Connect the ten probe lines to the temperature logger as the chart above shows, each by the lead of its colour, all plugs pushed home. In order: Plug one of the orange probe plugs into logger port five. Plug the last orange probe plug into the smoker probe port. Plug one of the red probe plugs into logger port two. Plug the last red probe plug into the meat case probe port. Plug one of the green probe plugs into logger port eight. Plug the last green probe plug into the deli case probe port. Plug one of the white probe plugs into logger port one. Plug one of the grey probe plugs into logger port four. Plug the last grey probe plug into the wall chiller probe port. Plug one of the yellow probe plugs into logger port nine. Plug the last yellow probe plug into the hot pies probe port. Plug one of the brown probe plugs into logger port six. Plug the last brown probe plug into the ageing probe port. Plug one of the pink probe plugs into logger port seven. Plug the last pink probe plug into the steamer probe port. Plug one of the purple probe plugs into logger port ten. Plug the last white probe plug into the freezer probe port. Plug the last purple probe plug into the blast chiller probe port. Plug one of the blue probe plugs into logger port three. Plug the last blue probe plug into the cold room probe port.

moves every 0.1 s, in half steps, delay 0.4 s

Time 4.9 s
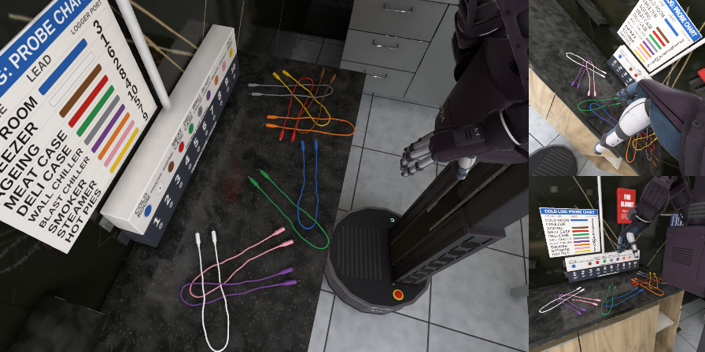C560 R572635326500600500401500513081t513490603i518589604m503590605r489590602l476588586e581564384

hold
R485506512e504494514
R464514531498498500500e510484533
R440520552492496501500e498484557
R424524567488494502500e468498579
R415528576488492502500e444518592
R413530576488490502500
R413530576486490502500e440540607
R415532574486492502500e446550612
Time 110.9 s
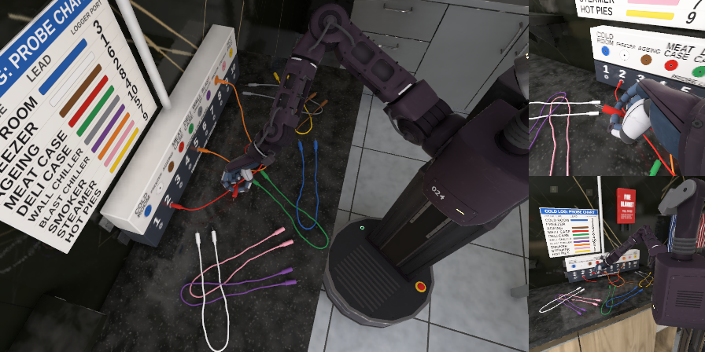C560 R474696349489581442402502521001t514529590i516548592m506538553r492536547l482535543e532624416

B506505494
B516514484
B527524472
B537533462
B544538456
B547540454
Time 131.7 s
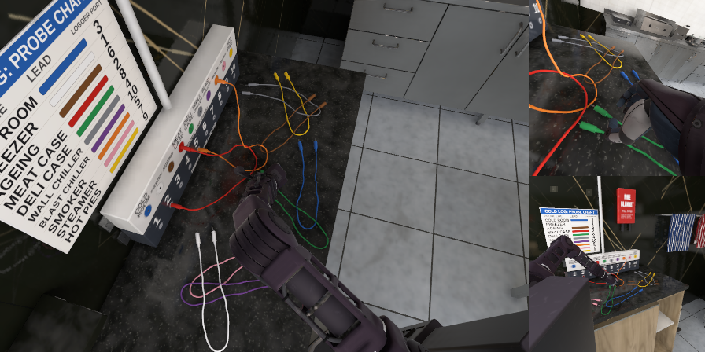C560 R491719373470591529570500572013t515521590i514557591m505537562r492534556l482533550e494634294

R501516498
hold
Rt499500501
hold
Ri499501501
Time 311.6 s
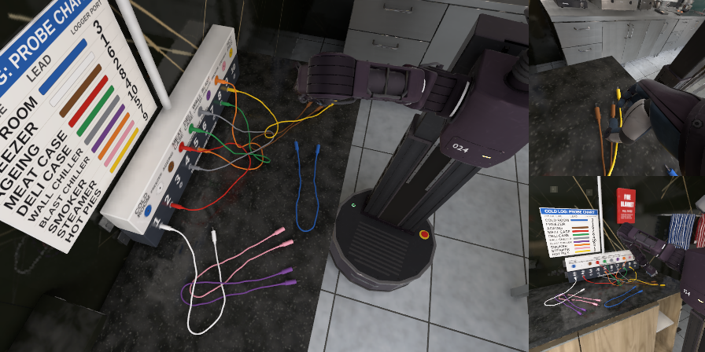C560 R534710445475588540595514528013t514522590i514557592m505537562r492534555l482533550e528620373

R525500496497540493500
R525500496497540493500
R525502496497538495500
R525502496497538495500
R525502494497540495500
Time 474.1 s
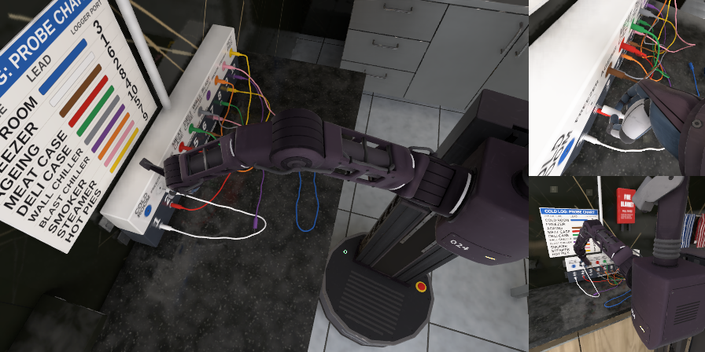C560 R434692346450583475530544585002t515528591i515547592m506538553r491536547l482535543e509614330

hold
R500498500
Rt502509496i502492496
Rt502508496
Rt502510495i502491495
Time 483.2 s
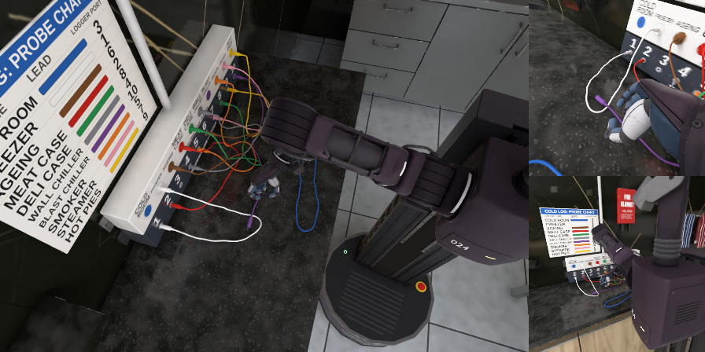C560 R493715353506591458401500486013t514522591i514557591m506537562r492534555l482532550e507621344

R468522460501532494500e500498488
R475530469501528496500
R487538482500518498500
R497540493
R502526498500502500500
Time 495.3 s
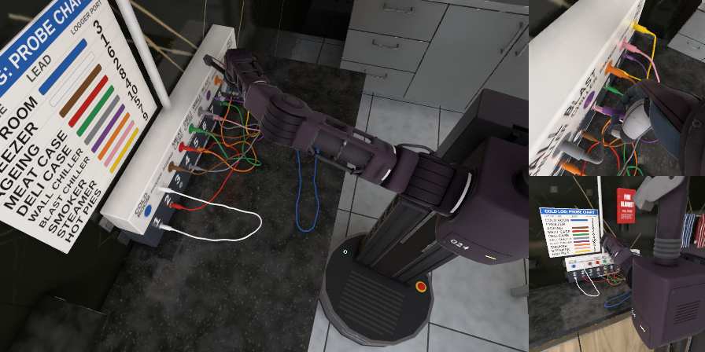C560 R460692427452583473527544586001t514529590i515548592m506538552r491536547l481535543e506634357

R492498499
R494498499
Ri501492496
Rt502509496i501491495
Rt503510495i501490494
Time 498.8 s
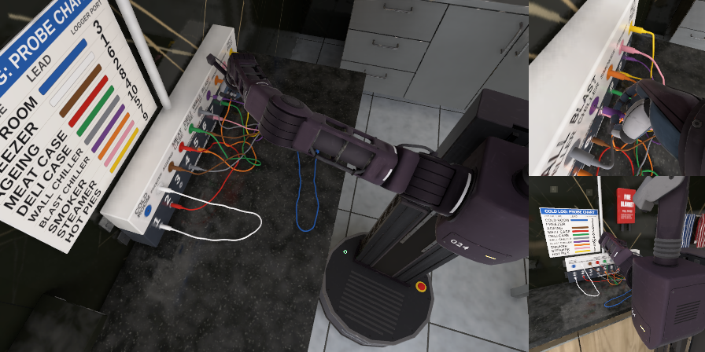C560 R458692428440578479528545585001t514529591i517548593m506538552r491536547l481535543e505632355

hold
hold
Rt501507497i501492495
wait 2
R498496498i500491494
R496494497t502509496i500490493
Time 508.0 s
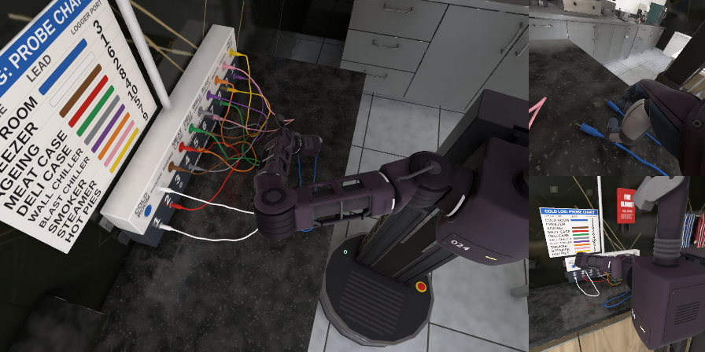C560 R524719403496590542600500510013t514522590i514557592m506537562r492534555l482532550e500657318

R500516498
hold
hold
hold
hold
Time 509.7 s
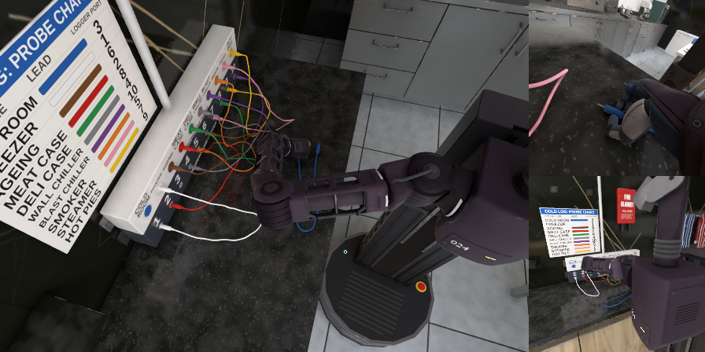C560 R519732408495590543599500510004t516526589i516549590m506537562r492534555l482533550e500664325

Rt502517491i504484490m500500497r500500498l500500498
Rt501516492i503485491r500500498
Rt501514492i503487492m500500498r500500498l500501498
R502498498t501512494i502488494m500500498r500501498
R502480498r500501498l500501498
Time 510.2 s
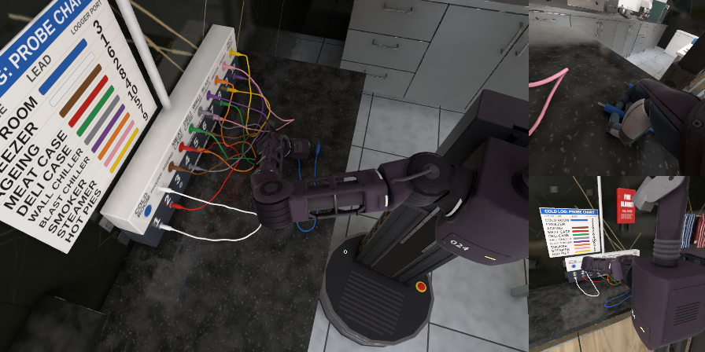C560 R519732408495590543599500510000t516529589i516547590m506537557r492534551l482533546e500664325

R501454496m500501498
R491430482500492502500t501508497i501491495r500501499l500501499e499458469
R479420466499484504500t501504498i500495497e503446450
R467434446497474508500t501506497i500494496e508442430
R455454431496466510500t501508496i499492495r499501499e518450420
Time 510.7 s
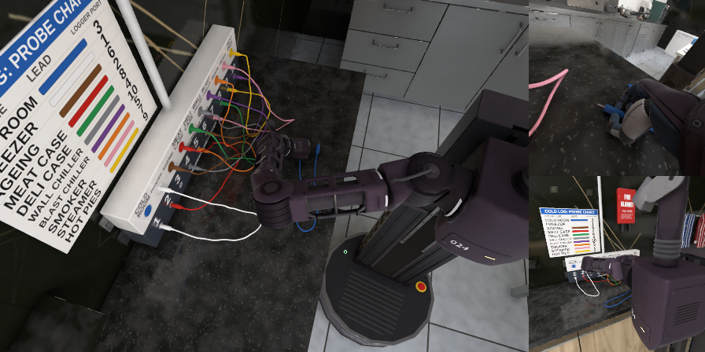C560 R519731408496590542599500510000t515529589i517548591m506537554r492535548l482534544e500664325

R448474422496462510500t501509496i500491495e524454417
R445486419496462510500t501508496i501493496e530458422
R445494419494462509500t501505498i501496498e530460432
R447494420494462509500e533462439
R447496420494462509500i501495498e533460447
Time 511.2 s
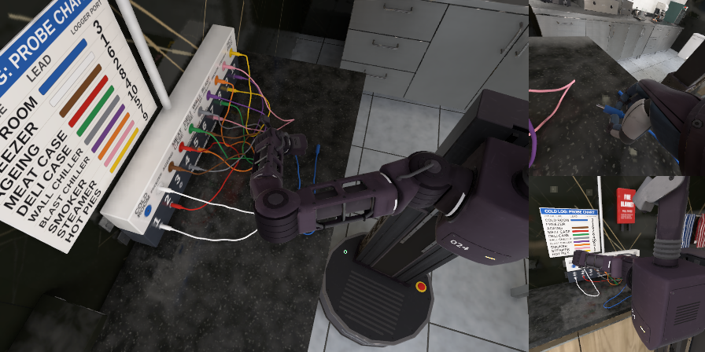C560 R513715398484591539596505526002t515528590i515547591m506538553r492536547l482535543e502651311

R445498419492462509500e535462451
R444496415492462509500e533468459
R442498413493464507500i501495497e533474461
R436500414491464507500
R427502416491464507500
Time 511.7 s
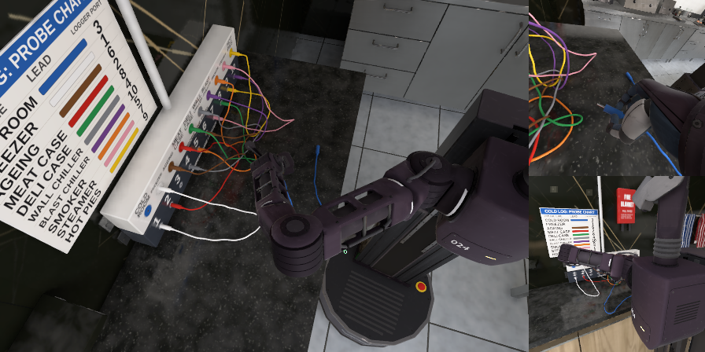C560 R498713378466590526581514556002t515528590i516548591m506538553r491536547l481535543e510641293

R418504431491464507500
R408508446491462505500e492494513
R405512475489462504500
R402512501489464504500t501507497i501493496
R401514522491472505500t501509496i501492495
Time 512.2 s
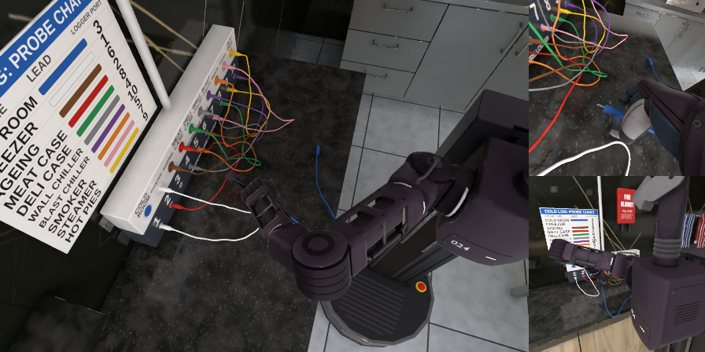C560 R481713355455589507559523578002t515528590i516548591m506538553r491536547l481535543e518634283

R403514532493482503500t501511495i502490495e452536569
R418514541t501513494i502488494e458542566
R441510547500496502500t501514493i502487493e465538561
R469506549i502487492e475526551
R490500547500500502500t502514493e483510542
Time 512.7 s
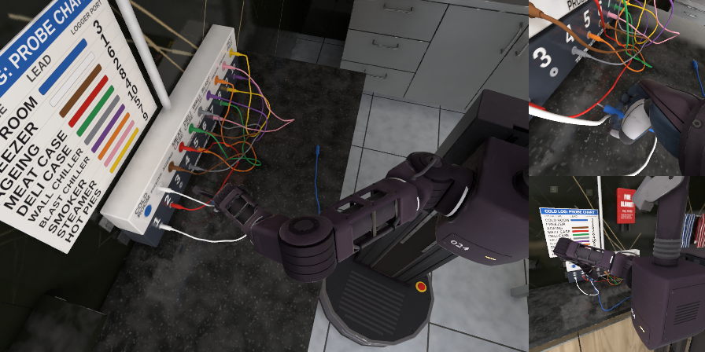C560 R456716349454588486532531589002t515528590i515548591m506538553r491536547l481535543e511635293

R501500531t502510496i500490495e489504529
Rt501506497i500494497e495498515
hold
Ri500493497
hold
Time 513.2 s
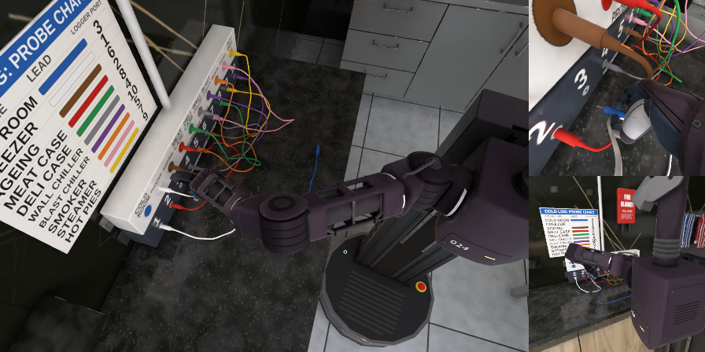C560 R443719359454587483528532590001t514529590i517547591m506538553r491536547l481535543e504643306

hold
hold
R495498503502502502500
R489496506501506504500
R486496508501506506500
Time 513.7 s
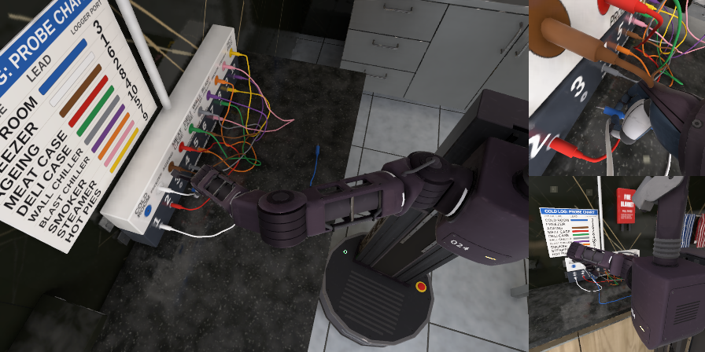C560 R443719361454587483528533590002t514528590i515547592m506538553r491536547l481535543e503642307

R486496508501506506500
hold
hold
R502498500502500500500
hold
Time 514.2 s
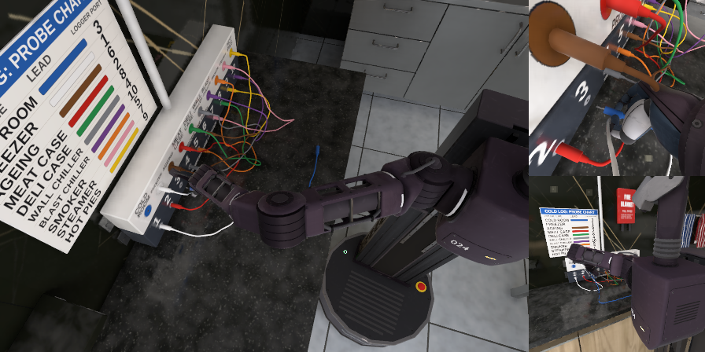C560 R441718362451586485530533590002t514528590i515547592m506538553r491536547l481535543e503644308

hold
hold
R500500500497502495500
R498500502495502491500
R495500505
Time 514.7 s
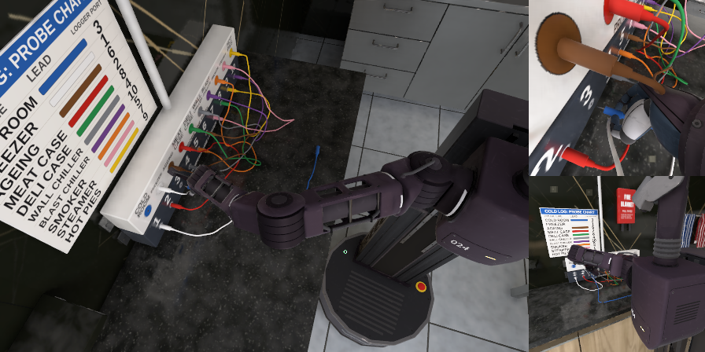C560 R439718363449585487531532589002t514528590i515547592m506538553r491536547l481535543e503645308

R493498505501500496500
R491498503
R494498501500500500500
R493498503
R495498503
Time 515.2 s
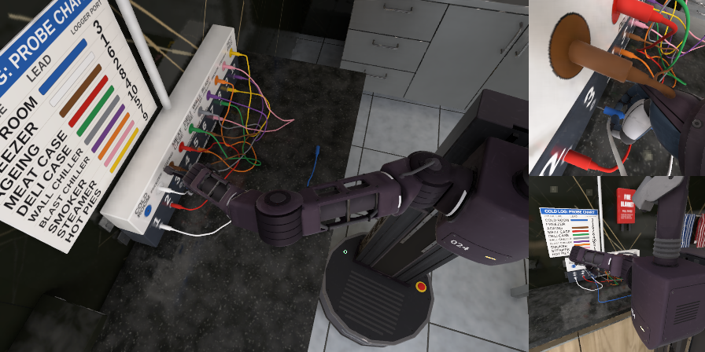C560 R438719363453587485533533589002t514528590i515547592m506538553r491536547l481535543e502647310

hold
R498500500t502509496i502492495
Rt502510496i502490495
Rt502512495i502489494
Rt503513494i502488493
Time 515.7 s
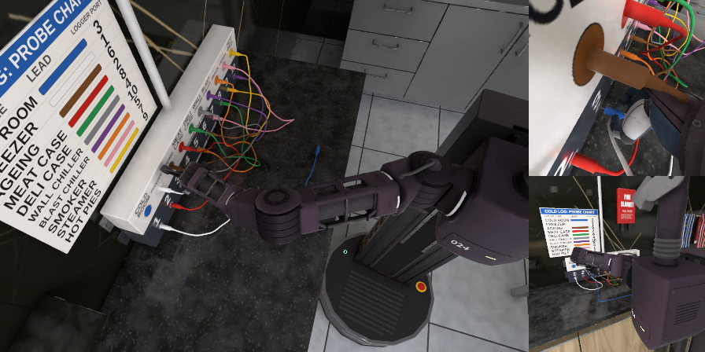C560 R436718364453587486533532589002t513528590i515547592m506538553r491536547l481535543e501649311

Rt503514493i502487491
Rt503515492i502486491
Ri503486491
hold
Rt504520488i503482487
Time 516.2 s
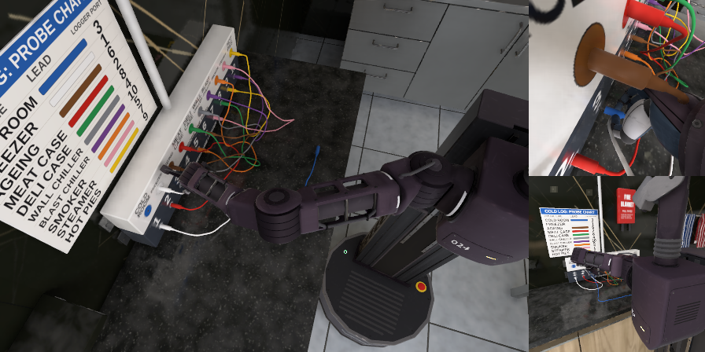C560 R436718364453587486533532589001t513529590i515547592m506538553r491536547l481535543e501649312

Rt505521487i504481486
R500498498501502504500
R496498499504506511500
R492498499507508517500
R490498498509510520500
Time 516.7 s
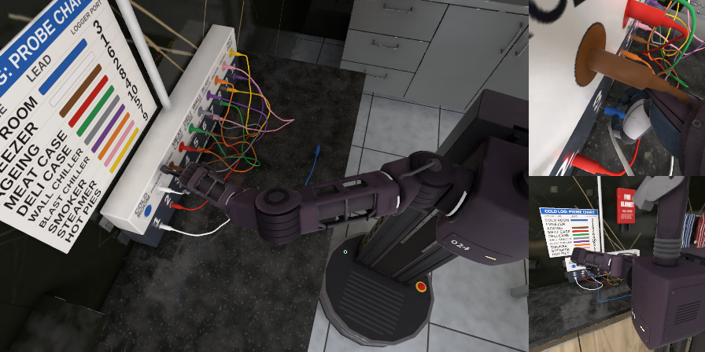C560 R436718364453587486533532589001t513529590i516547591m506538553r491536547l481535543e501649312

R490500500507508515500
R490498500503506509500
R486498502
R484498501500502500500
R481498503
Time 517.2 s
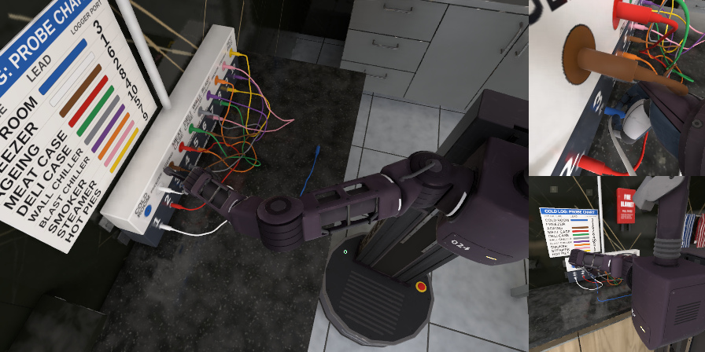C560 R435718364443582493535532588000t512530590i516547591m506538553r491536547l481535543e502651308

R481498503
R483500503
hold
hold
hold
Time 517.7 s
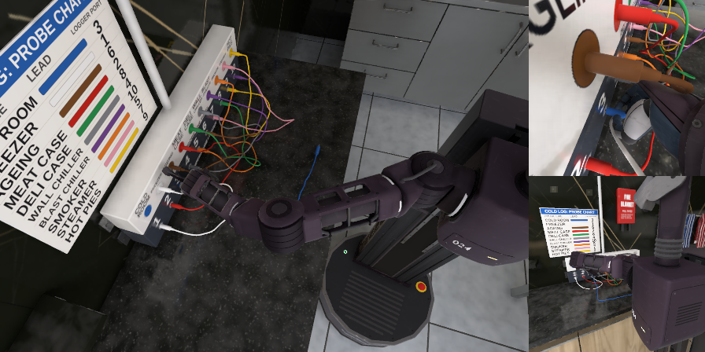C560 R433718365441581495537532587000t511530590i515547592m506538553r491536547l481535543e502653308

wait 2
R494500499500500502500t506518490i504482488m500500501r500500501
R498500498t505508496i502492495m500499504r500500503l501498502
R500500498t504496501i499505499m500499507r500498506l501499504
R500498498t503492501i498510500m500501506r500498507l500499504
R500498498t503491501i498510500m500500505l500499503
R506496499m499500502r501499503l500500501
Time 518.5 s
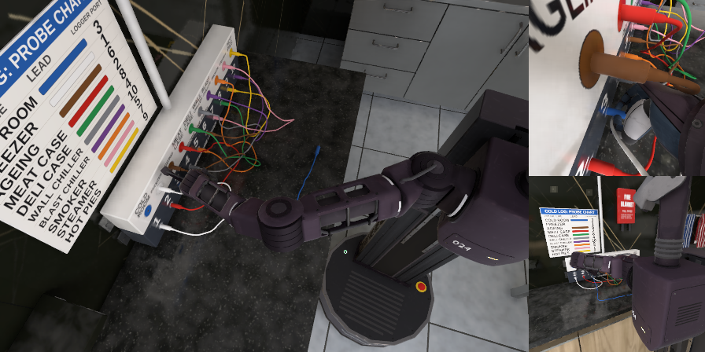C560 R432718365441581495537532587000t510530589i515547592m506538553r491536547l481535543e502654309

R518486499t501498500i500502500m499500503r501500503l500500501
R533474498i500499500m500500503l500500501e507458483
R559466490t500501500m500500502r500500501l501499503e513438470
R582468482e523428459
R600472473r499500499e532422455
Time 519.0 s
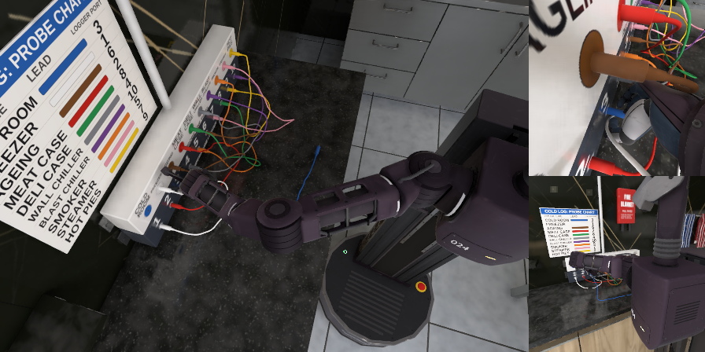C560 R432718364441580495537533587014t514521590i514558591m505537560r491534554l482533547e502653308

R605480467e534420467
R605486467e536416480
R603490465e535412500
R597492468e531414522
R586494472
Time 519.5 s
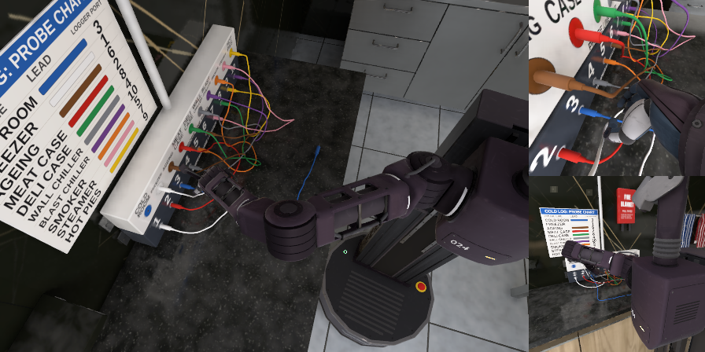C560 R448711361441580494536533587013t515522590i514557591m505537563r492534556l483533550e507637299

R571496478
R556496483e513456541
R534498490e507482515
Re502496500
hold
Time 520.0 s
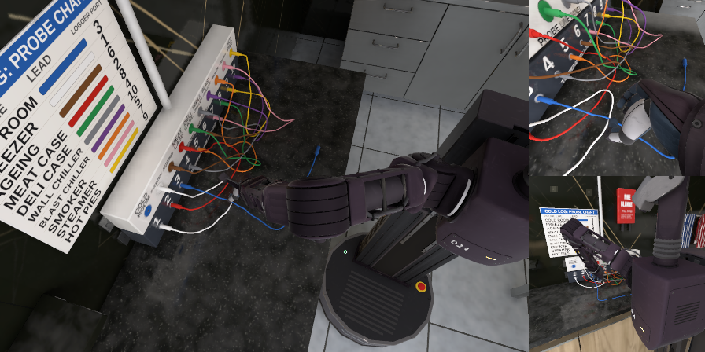C560 R472708353440580495536533587012t515522590i514557591m505537563r491534556l482533550e516613303

hold
hold
hold
hold
R528500515502504500500
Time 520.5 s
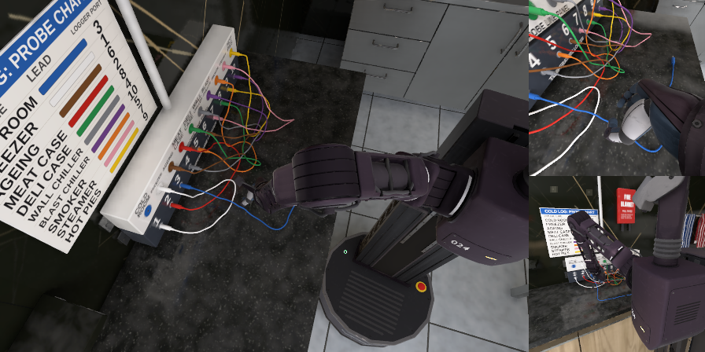C560 R479708351441580495536533587012t515522590i514557591m505537563r491534556l482533550e518607309

R552502529502510498500
R563504535503520496500
R559502535505532495500
R558502530508538491500e501550399
R554502526508540491500e506598345
R551502525506538491500e508628347
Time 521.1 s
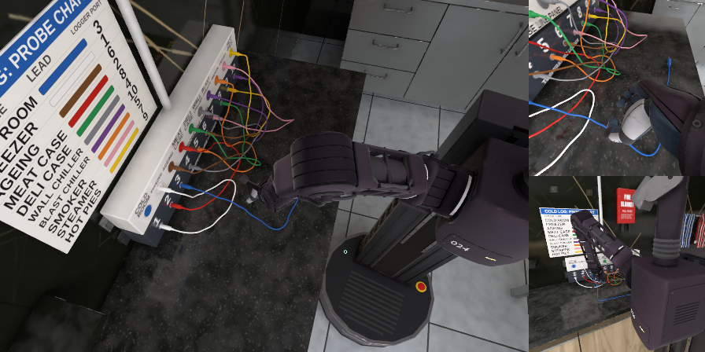C560 R484708354441581497539532586012t515522590i514557591m505537563r491534556l482533550e517605315

R554504528506540491500e505624389
R553504532504540490500e497594445
R555504534502540490500
R555502532502538490500
R556500530502540490500
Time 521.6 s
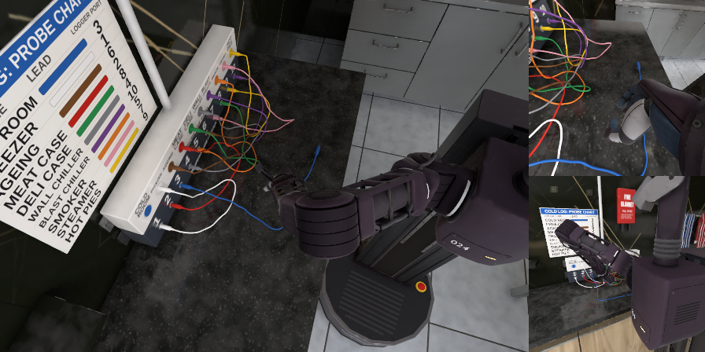C560 R498709363449584519566525571012t515522590i514557591m505537563r491534556l482533550e519620291

R554502530502540490500
R553502532500540488500
R551502531500538488500
R553502532500538490500e469524541
R552502529497538491500
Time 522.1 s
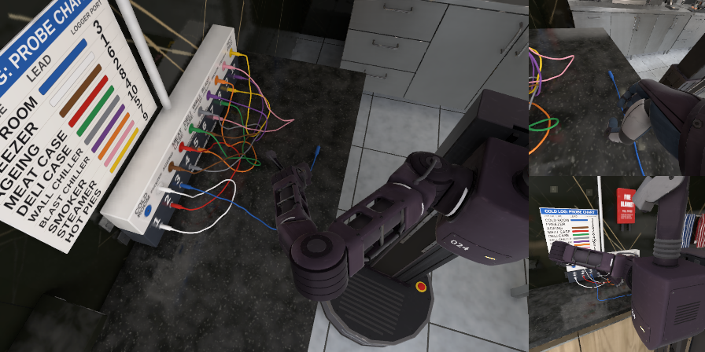C560 R512710371465587536588517545012t515522590i514557591m505537563r491534556l482533550e517638284

R554504530497540491500
R553504532498540489500
R551504531495538491500
R552504529495534491500
R552508529497528493500
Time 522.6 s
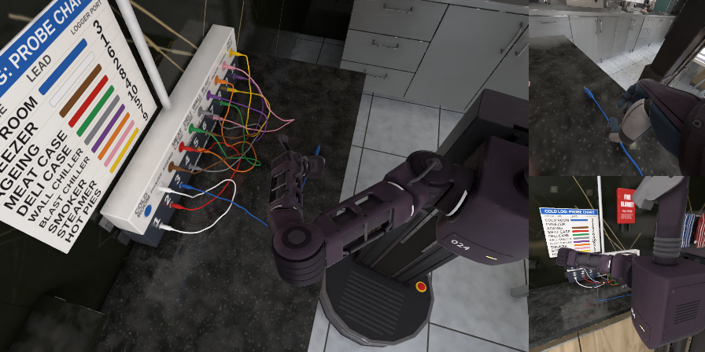C560 R525711379487589544599508512012t515522590i514557591m505537563r491534556l482533550e509645293

R546516526499518496500e482512558
R537522521e486504546
R523516510e494502525
R510506502
hold
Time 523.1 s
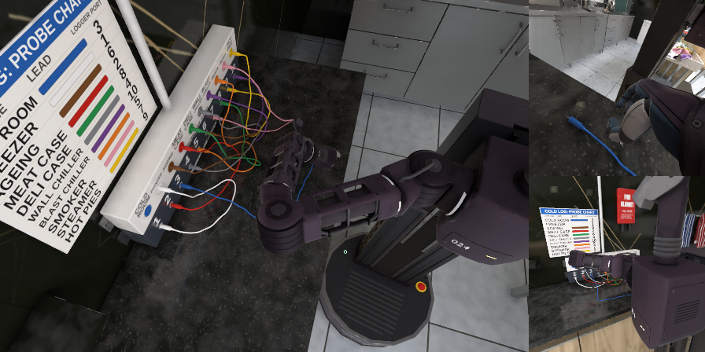C560 R539712387508590542598500481012t515522590i514557591m505537563r491534556l482533550e502652309

hold
hold
R488510522500504500500
R476522545500510500500
R467536559500514500500
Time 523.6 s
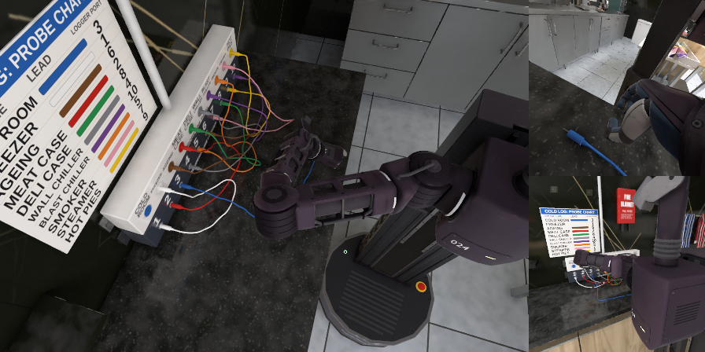C560 R544715390510591541597500477012t515522590i514557591m505537563r491534556l482533550e500652315

R468546557500514502500
R477552539500510502500
R491552517
R500544502
R500532498
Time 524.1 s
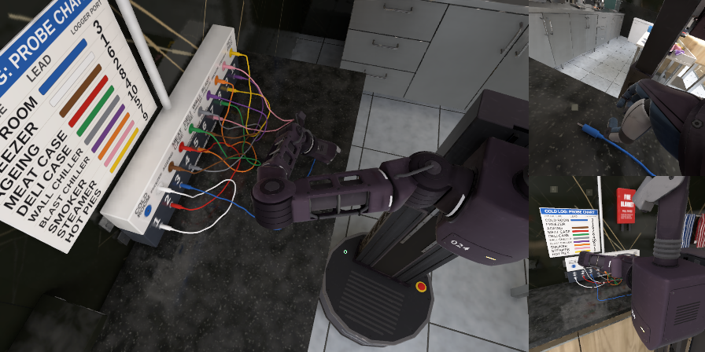C560 R540720397513590541596499472012t515522590i514557591m505537563r491534556l482533550e499656323

R501516496e501502508
Re499494504
Ri500500501
Rt499500501i500501501
hold
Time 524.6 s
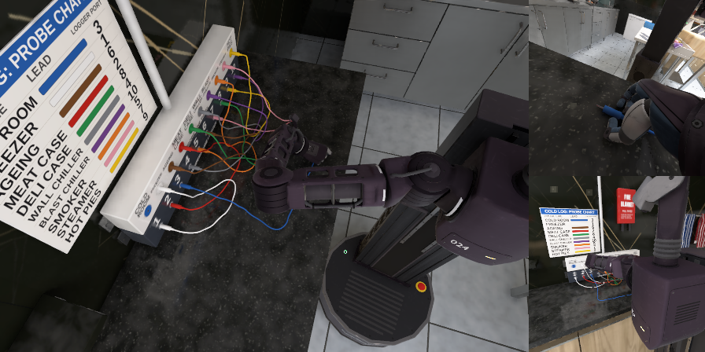C560 R536731403514591540595500468012t515522590i514557591m505537563r491534556l482533550e499662332

Rt498499501
hold
Ri499501502
hold
Rt499504501i500496501
hold
Ri501495500
Rt500503500i501495500
Ri500495500
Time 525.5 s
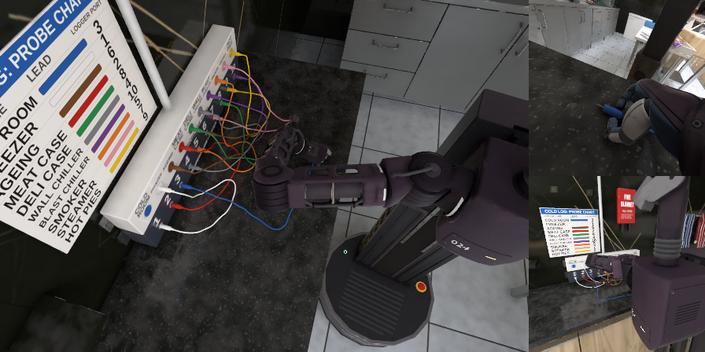C560 R536732403514591540595500468012t515522590i514556591m505537563r491534556l482533550e499661333

Rt499499500i499500500
Rt500507497i501493496m500500498r500500498l500500499
Rt501516492i503485491m500500497l500500498
Rt502521488i504481487r500500497
Ri504483489m500500497l501500498
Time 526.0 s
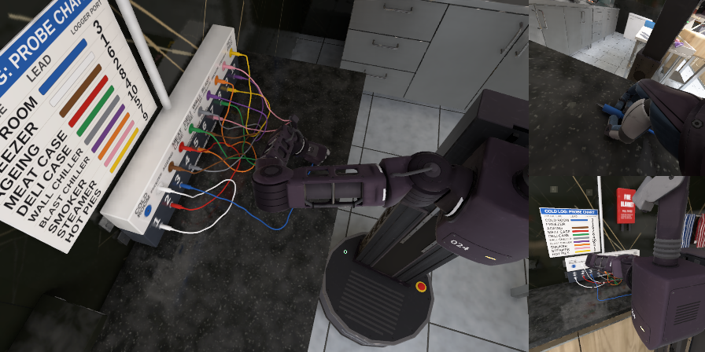C560 R536732403513591540595500468005t516526590i515550591m505537563r491534556l482533550e499661333

Rt502520489i504482488r500500498l501501498
Rt502519490i504483489m500500497r500500498
Rt501517491i503484490r500500498l500500498
Rt501515492i503486491m500500497r500500498l500500498
Rt501513493i503488493r500500498
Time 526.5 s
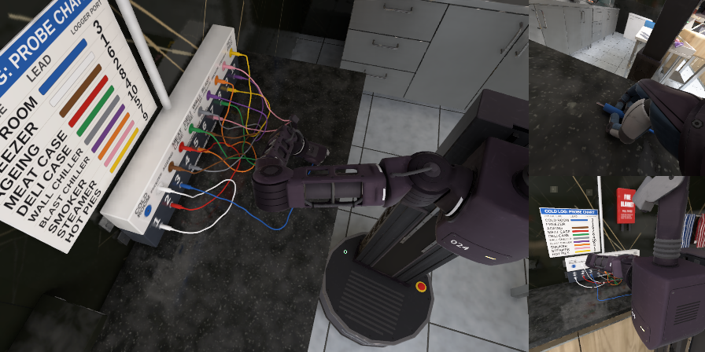C560 R536732403513591540595500468000t516529589i516547590m505537559r491533553l482533548e499661333

R502498498t501511495i502489494m500500498r500501498l500500498
R502480498t501511494m500501498r500501498l500501498
R499456496t500510496i502490495
R490430486502494502500t500506498i501494497m500501498r500501498
R476420474501484504500t500505498l500501499
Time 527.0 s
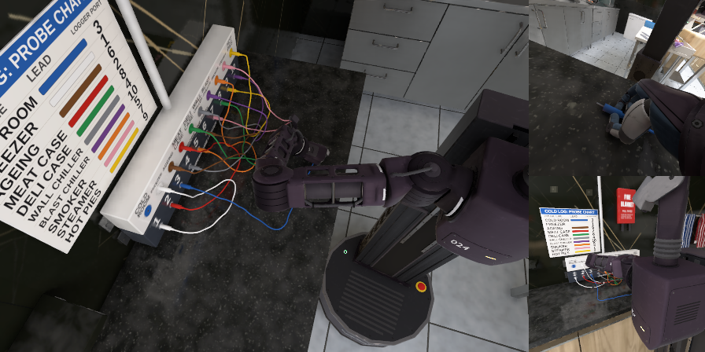C560 R536732403514591540595500468001t516529589i516547590m505537555r492533550l482533545e499661333

R460426461501474506500t501507497i502493496r500501499
R446438448501468508500t501509496i502492495r500501499e512460409
R437454442502464511500t501510495i502491494e520458406
R435464440500462510500t502511494i501489493
R434470438500462510500t501507496i498493496
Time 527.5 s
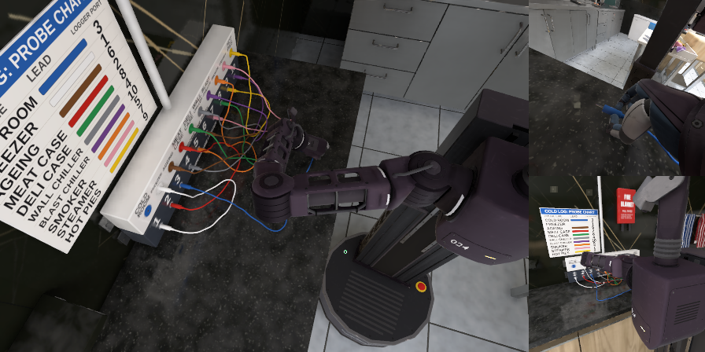C560 R533718400509591541597502474002t515528590i516547591m505538552r492535547l482535543e499657325

R434472438498462510500t502505498i497495498
R430474435498462512500i500496498e539464428
R432474436496462511500
R434474438496462511500
R433474440496462510500
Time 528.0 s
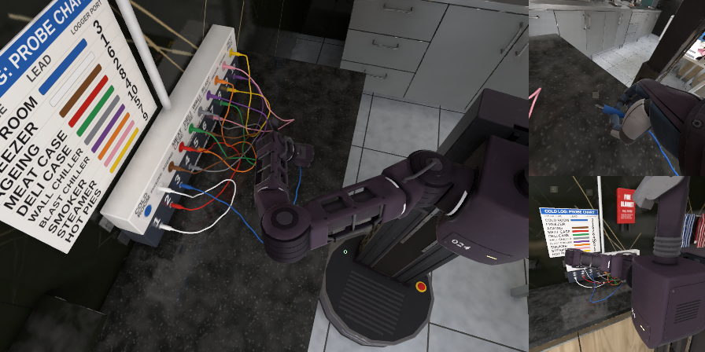C560 R516708385488590541599511506002t515528590i516547591m505538552r492536547l482535542e505648302

R431474439496462510500e535470461
R432474437494464509500e531466471
R432474437492464509500e531466473
R433476440492462509500e526472480
R431474439492462509500e523472486
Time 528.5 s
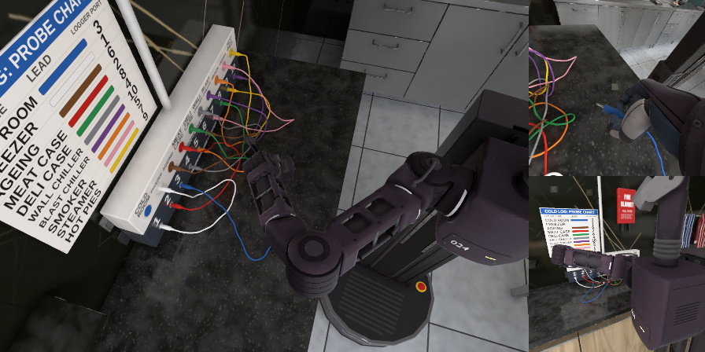C560 R498701368468589531590520538003t515528590i516547591m505538552r492536547l482535542e515640286

R433474440492462509500e520470491
R433474440492462509500e517470495
R433474440490462508500i501494497m500500501e512472500
R433474440491462507500t501505498i501495497e505474507
R431476439491462507500t501506497i501494497e500476512
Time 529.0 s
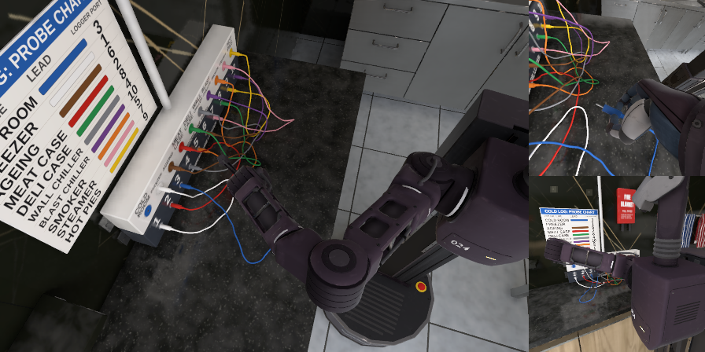C560 R479695352454588512572529563003t515528590i516547591m505538552r492536547l482535542e522632279

R427478443491462507500t501507496i501493496e493478519
R424482448489464504500t501509496i501492496e483486528
R418490457491468505500t501510496i502491495e470498535
R412500467491474503500t501511495i502490494
R418512484495484503500t502512494i503488493
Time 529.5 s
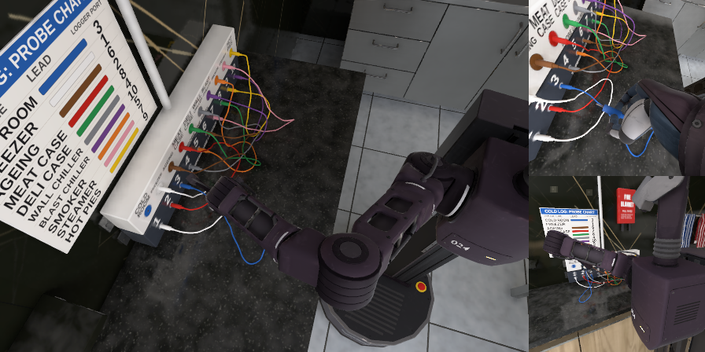C560 R461689336449585489546538580002t516528590i516547591m505538553r492536547l482535542e525625280

R429522500498494502500i501488492
R445524511t502514494i501487492
R461522514
R480512511
Rt502511494i502488493
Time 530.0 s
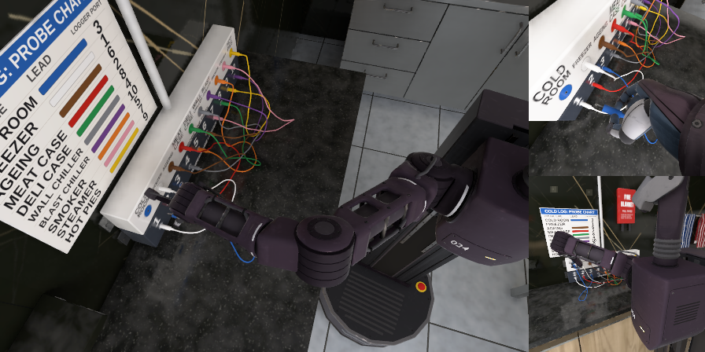C560 R440689326451583473527543586002t515528590i516547591m505538553r492536547l482535542e517627288

R504498501t502507497i501492496m500500499
Rt502506498i501494497
Rt501506498
Ri500493496
Ri500493496
